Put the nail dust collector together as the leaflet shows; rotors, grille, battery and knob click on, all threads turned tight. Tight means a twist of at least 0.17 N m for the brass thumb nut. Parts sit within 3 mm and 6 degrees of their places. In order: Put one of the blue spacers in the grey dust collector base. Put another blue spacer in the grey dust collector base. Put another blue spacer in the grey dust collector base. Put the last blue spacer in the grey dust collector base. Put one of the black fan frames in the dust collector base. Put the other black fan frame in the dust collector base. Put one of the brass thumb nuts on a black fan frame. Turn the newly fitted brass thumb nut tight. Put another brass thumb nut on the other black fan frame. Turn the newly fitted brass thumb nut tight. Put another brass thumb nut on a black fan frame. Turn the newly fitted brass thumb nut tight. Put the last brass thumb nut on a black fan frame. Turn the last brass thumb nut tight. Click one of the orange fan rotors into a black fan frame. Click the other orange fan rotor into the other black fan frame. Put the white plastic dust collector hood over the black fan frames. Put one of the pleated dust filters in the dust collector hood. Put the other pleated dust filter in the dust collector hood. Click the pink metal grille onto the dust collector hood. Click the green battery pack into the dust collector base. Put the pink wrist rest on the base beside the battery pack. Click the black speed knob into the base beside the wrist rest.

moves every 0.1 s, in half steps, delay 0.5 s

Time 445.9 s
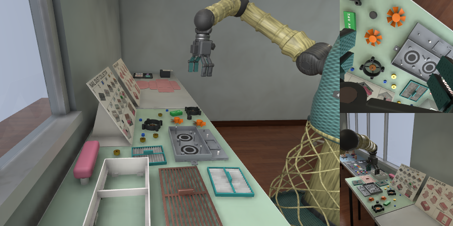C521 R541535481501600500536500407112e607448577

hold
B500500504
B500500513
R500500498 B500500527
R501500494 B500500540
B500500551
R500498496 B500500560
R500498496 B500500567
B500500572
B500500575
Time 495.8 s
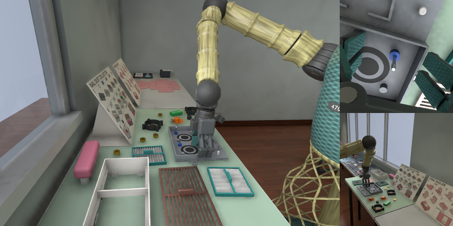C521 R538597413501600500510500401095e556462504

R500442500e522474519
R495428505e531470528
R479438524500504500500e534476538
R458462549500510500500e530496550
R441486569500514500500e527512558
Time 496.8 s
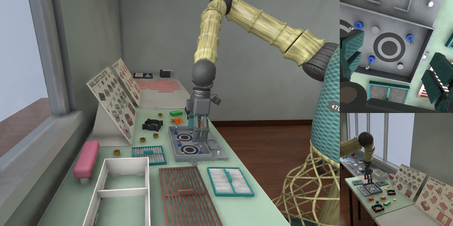C521 R530581423500600499504499400097e566456517

R433506582502514500500e514520532
R432504580502514500500e513520528
R432504580502514502500e511520526
R431504582502514502500e507520521
R436508577502514500500e502522516
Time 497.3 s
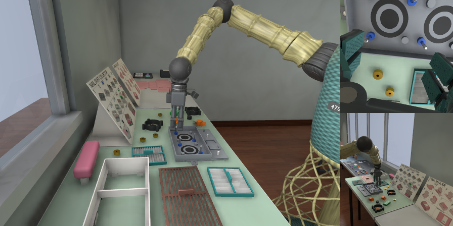C521 R511582446501600499490499400097e572462530

R444516566502512500500
R460526547502508502500
R479532524500504502500
R493526507
hold
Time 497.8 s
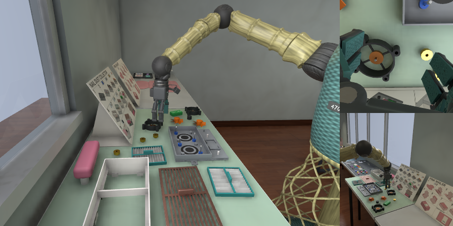C521 R493584468501600499477500403097e575469536

R502502498
R500500496
hold
R499508496
R499522494
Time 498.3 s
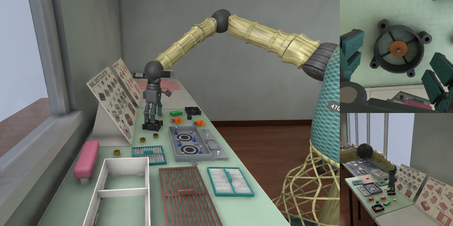C521 R488590475501600499474499404097e573472536

R497532492e485518490
R497534494e487518492
R500526498e491512495
R502512500e496506500
Re500504502
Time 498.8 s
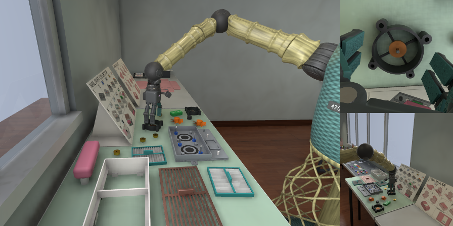C521 R487592474500600500474500404097e571473535

hold
R500498500
hold
hold
R500496498
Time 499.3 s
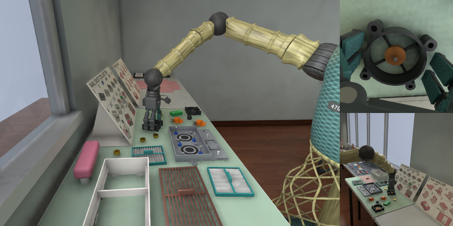C521 R487598474500600500474500404097e569476534

hold
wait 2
R502500500500500500479
hold
hold
R500498498
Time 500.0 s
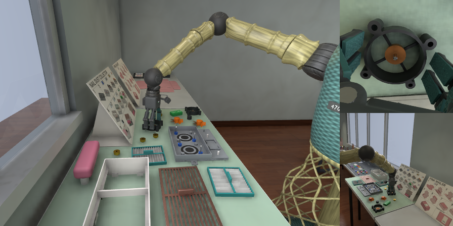C521 R487598474500600499474500404097e570476534

hold
hold
R500498500500500500493
R500498500500500500504
hold
R500500498
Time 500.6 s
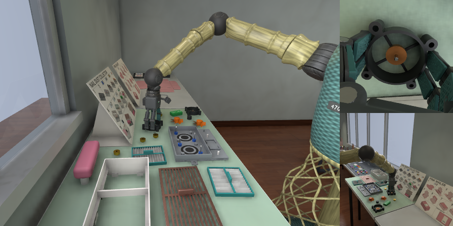C521 R487598474500600499474500404081e570476534

hold
hold
hold
hold
hold
hold
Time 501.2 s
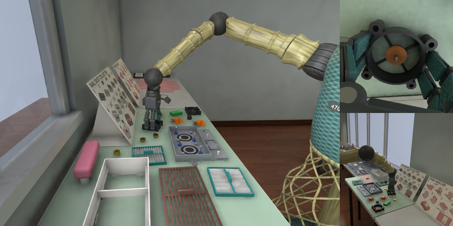C521 R487598474500600499474500404081e570476534

hold
R502482496
R509460495
R522444485502494500500e521474511
R540442473502488500500
R559456459500484500500
R575468447500480498500
R584478444500478498500e517480508
R584480444500478498500e517484510
R583482446498478498500e514482504
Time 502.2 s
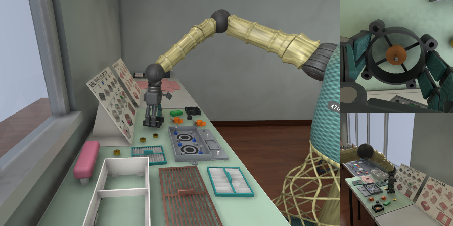C521 R490589471500600500477500403081e574471536

R581482446498478498500e510480499
R573492449500480498500e502486496
R560504457500484500500
R535520474498490500500
R515526490
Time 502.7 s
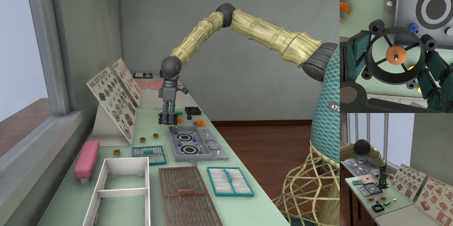C521 R511582457500600500496500400081e579464538

R505518495500498498500
R500506496
R500500498500500500500
R500498500
hold
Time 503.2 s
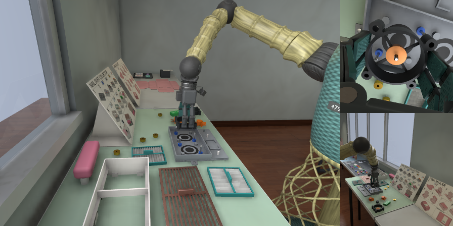C521 R526583447500600500510500400081e578462536

hold
R498504498
R498512498
R498520500
R500526502
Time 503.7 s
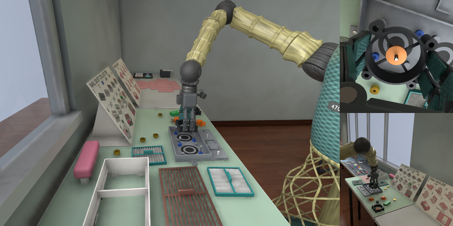C521 R526584447501600499510499401081e577462535

R500532500e488518497
R500536500e486520496
R500524500e490512497
hold
hold
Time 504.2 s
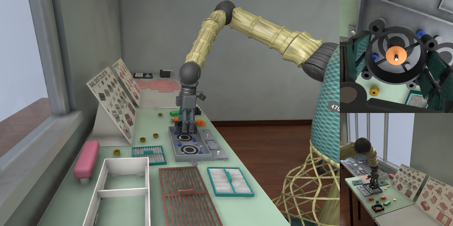C521 R525588446501600500510500401081e575464534

hold
hold
R500498498
hold
hold
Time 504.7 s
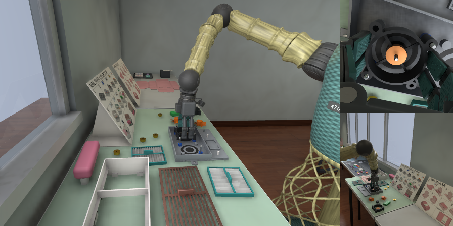C521 R526593447501600500510499401081e573467533

R500498498
hold
hold
R500500498500500500516
hold
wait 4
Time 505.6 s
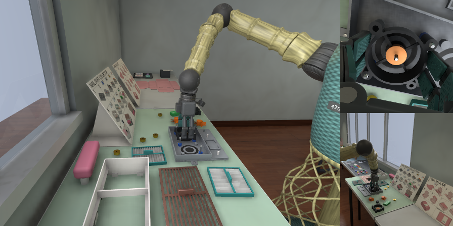C521 R525593446501600499510499401084e573466533

hold
hold
R500500500
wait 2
R502476500
R501452504
R505442521e538482533
R511450544e552494551
R517472575e566508569
R522494595e575522580
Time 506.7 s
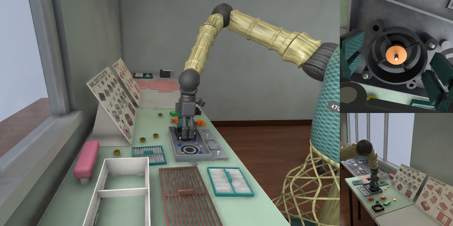C521 R525593446501600500510499401097e573466533

R524502602e580532582
R524504602e583540579
R523504604502500500500e587546575
R523504604e592552572
R523504606e598562571
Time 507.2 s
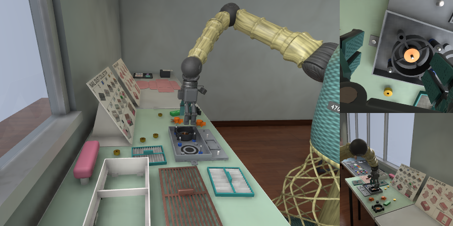C521 R529582462500600499510499401097e590465548

R523502606e599578565
R522502599e594590556
R521504591e589600547
R518504583e584610539
R517502575
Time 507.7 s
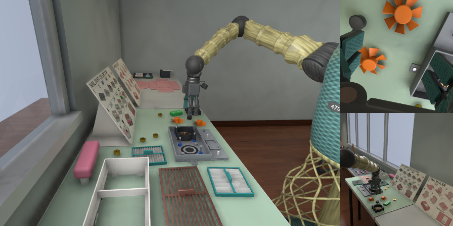C521 R536583490500600498511499401097e616480569

R515504570e565632516
R517510573e564608508
R519518575
R515526558
R506532529
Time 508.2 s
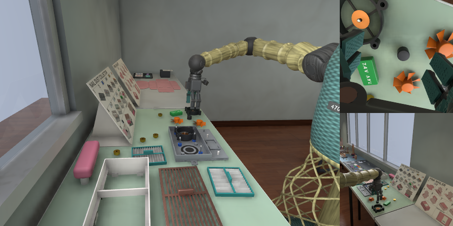C521 R542583513500600498511498401097e641511581

R501522508
hold
hold
R500498498
hold
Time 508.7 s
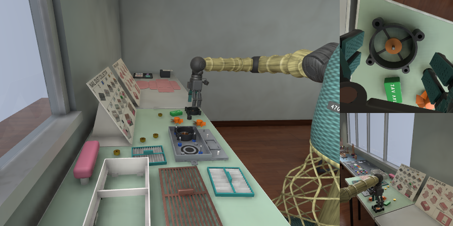C521 R546589529500600498511498401097e654533582

R498506498
R494518497500498500500
R493528495
R497530496
R500524498
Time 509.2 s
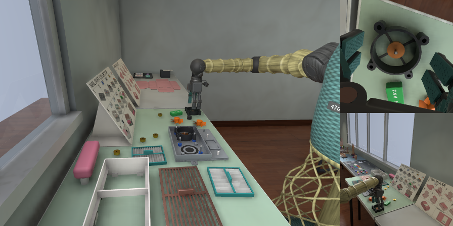C521 R546590529500600499511499401097e654532582

R500512500
R500502500
hold
hold
hold
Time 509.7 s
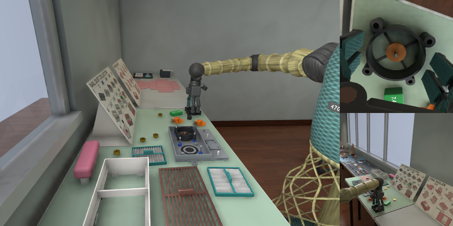C521 R545597528500600499512499401097e652529582

R500500498500500500479
hold
hold
hold
hold
R500498500500500500493
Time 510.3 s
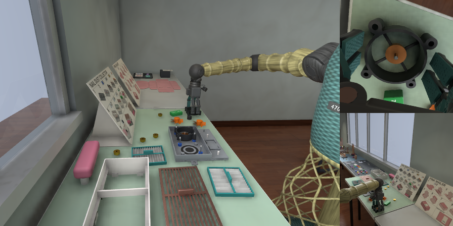C521 R544597528500600499512499401097e652529582

R500498500500500500504
hold
hold
hold
hold
